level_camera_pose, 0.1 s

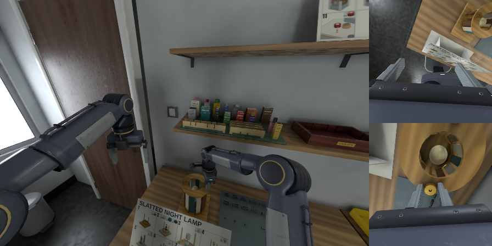R 126 611 492, 0 100 0, -9 0 100, 30. L -210 331 381, 0 100 0, 100 0 5, 110. Base. Camera 1592, 0 41 91, 100 0 0
R532653373500600500491500600030 L447583345500600500600500505110 B500500500

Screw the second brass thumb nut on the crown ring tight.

R532653373500600500445500584014
